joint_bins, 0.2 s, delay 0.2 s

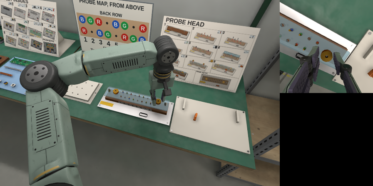R joints -46 100 82 107 78 94 90, 695 -71 79, 0 0 -100, 47 -88 0, 30. Torso joints 584. Base. Camera 280 -122 621, 60 20 -77, 30 -95 -1

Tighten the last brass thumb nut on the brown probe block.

128 135 134 128 124 122 45 63 128 128 128 128
